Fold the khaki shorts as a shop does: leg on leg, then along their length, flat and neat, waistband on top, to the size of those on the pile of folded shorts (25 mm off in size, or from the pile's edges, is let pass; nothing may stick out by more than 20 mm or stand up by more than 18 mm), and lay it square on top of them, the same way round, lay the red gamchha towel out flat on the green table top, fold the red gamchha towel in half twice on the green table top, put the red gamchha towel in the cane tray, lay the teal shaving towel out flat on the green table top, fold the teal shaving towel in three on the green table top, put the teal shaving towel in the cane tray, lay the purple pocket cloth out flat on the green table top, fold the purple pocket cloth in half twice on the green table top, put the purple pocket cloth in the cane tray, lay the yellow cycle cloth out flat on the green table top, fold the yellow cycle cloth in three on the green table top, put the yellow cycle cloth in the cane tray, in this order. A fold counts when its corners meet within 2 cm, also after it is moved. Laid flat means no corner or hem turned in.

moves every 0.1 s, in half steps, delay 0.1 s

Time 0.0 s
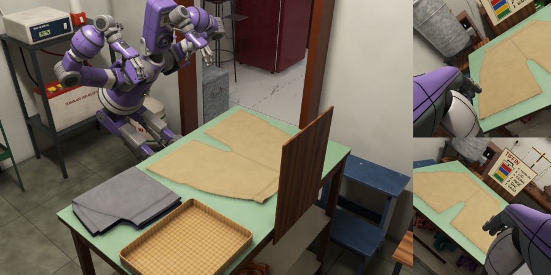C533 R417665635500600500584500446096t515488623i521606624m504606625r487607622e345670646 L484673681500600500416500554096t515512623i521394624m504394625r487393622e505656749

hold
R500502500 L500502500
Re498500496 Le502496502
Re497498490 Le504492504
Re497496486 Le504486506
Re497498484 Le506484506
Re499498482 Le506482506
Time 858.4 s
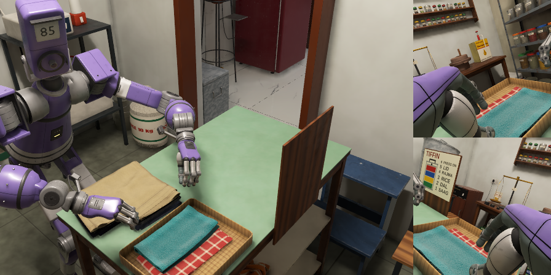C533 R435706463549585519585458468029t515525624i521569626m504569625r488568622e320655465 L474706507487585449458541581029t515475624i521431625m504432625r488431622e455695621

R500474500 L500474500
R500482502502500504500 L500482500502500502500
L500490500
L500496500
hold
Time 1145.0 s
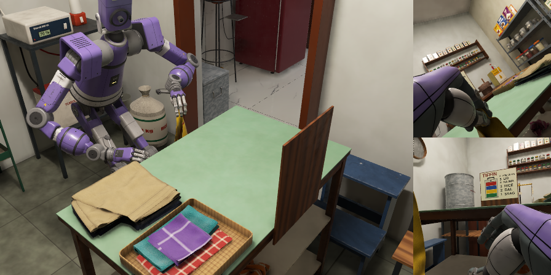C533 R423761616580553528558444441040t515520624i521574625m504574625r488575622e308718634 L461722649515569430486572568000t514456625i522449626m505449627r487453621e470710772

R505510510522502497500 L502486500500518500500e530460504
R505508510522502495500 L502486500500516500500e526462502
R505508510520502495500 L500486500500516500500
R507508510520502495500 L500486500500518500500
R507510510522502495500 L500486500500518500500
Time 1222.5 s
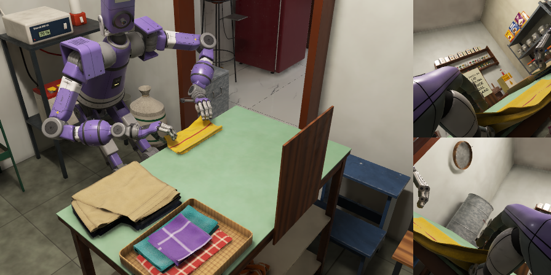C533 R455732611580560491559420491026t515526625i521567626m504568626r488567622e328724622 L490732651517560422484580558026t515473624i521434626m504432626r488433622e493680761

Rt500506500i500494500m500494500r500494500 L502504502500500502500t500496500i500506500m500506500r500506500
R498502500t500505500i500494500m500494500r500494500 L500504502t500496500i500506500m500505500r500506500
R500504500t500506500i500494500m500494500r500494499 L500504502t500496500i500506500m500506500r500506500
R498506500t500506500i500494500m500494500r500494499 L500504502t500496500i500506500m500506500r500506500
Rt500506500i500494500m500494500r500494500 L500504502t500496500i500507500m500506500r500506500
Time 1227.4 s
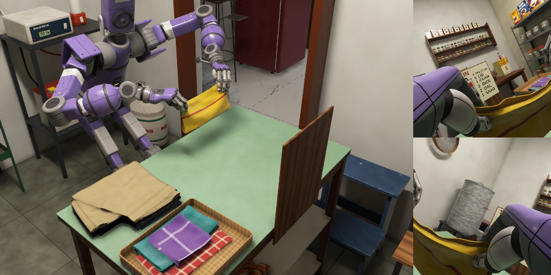C533 R471686594564577506576439476000t515538625i522552626m504553626r488547622e350684588 L508686636502577436468561572000t515464625i522450626m504448626r487453621e494643755

B503495500
R500500498 B504492500
B505490500
B506487500
B508484500
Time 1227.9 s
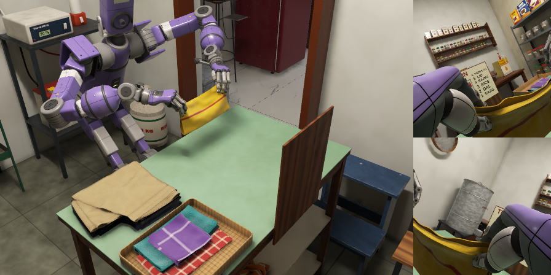C533 R470686590564577506576439476000t515538625i522552626m504553626r488547622e349684584 L507686632502577436468561572000t515464625i522450626m504448626r487453621e492643750

B509481500
B510478500
B511476500
B512473500
L500500500 B514471500
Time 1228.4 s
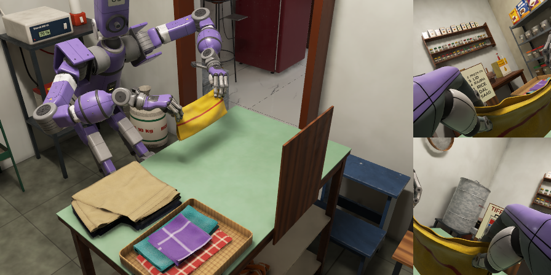C533 R466686578564577506576439476000t515538625i522552626m504553626r488547622e345684572 L503686619502577436468561572000t515464625i522450626m504448626r487453621e489643738

B515469500
B516467500
B516465500
B517463500
B517463500
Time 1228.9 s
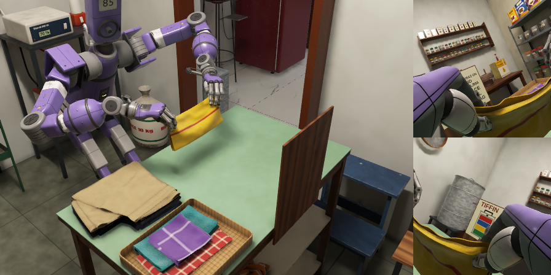C533 R461686559564577506576439476000t515538625i522552626m504553626r488547622e340684553 L498686601502577436468561572000t515464625i522450626m504448626r487453621e483643720

B518461500
B519460500
B520459500
B520458500
B519459501
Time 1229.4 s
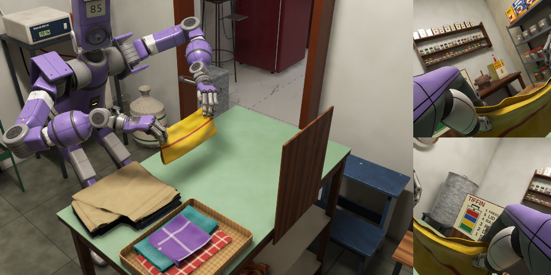C533 R454686537564577506576439476000t515538625i522552626m504553626r488547622e333684531 L491686579502577436468561572000t515464625i522450626m504448626r487453621e477643698

B519458501
B519458500
B519458500
B519459500
B519460500
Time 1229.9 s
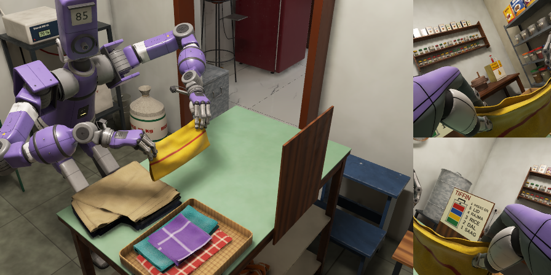C533 R447686514564577506576439476000t515538625i522552626m504553626r488547622e326684508 L484686556502577436468561572000t515464625i522450626m504448626r487453621e470643675

B519461500
B518462500
B517463500
B517464500
B517465500
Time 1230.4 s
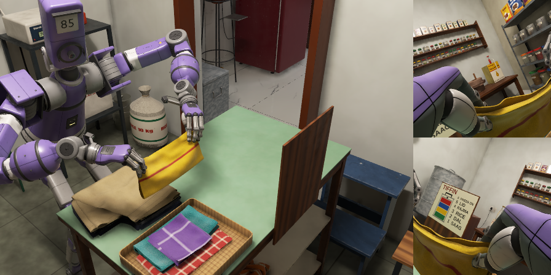C533 R441686494564577506576439476000t515538625i522552626m504553626r488547622e320684487 L478686536502577436468561572000t515464625i522450626m504448626r487453621e463643654

B515468500
B514470500
B513472500
B512475500
B511477500
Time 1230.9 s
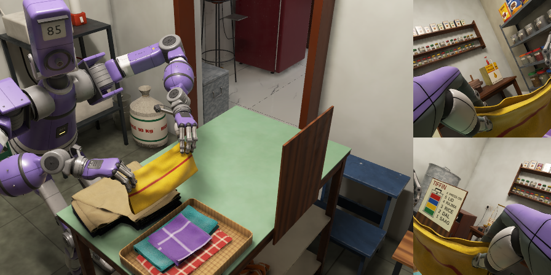C533 R436686477564577506576439476000t515538625i522552626m504553626r488547622e315684471 L474686519502577436468561572000t515464625i522450626m504448626r487453621e459643638

B510479500
B508482500
B507485500
B506488500
B504490500
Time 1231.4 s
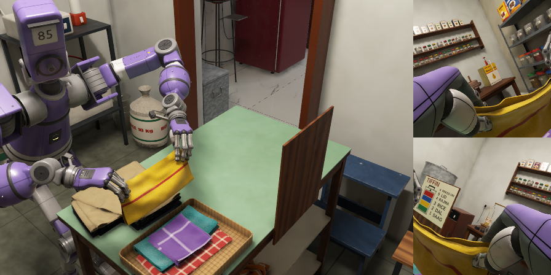C533 R434686468564577506576439476000t515538625i522552626m504553626r488547622e313684462 L471686510502577436468561572000t515464625i522450626m504448626r487453621e456643629

B503493500
hold
hold
hold
hold
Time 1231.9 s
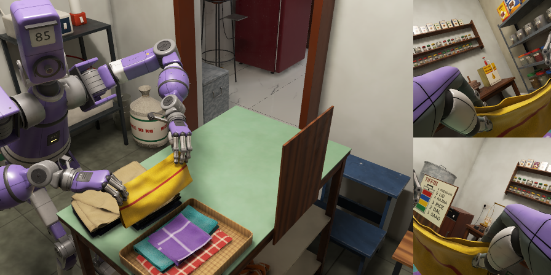C533 R433686466564577506576439476000t515538625i522552626m504553626r488547622e312684460 L470686508502577436468561572000t515464625i522450626m504448626r487453621e455643627

hold
hold
hold
hold
hold
R506500492 L506500492
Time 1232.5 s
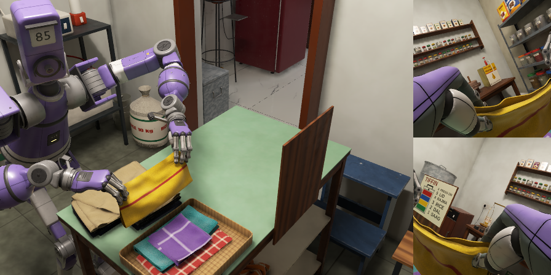C533 R433686466564577506576439476000t515538625i522552626m504553626r488547622e312684460 L470686508502577436468561572000t515464625i522450626m504448626r487453621e455643627

R513500485498500498500 L513500485498500498500
R521502475 L521502475
R526502468498500496500 L528502468498500498500
R530502466498500496500 L530502466496500496500e510512465
R530502464496500496500 L530504466496500496500
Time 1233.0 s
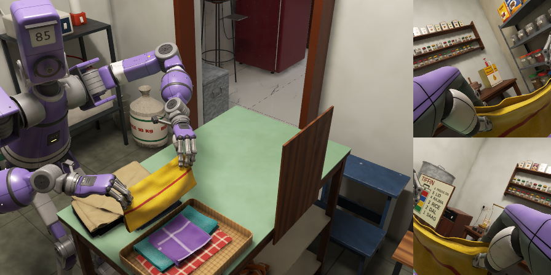C533 R439687460566575505574437477000t515538625i522552626m504553626r488547622e317684460 L476687501503576435469563571000t515464625i522450626m504448626r487453621e458645621

R530502466496500496500 L528504468496500496500
R530502466496500496500 L530504466
R530506468 L532504468498500496500
R530504468498500496500 L532504468498500496500
R532504470496500496500 L530504470496500494500
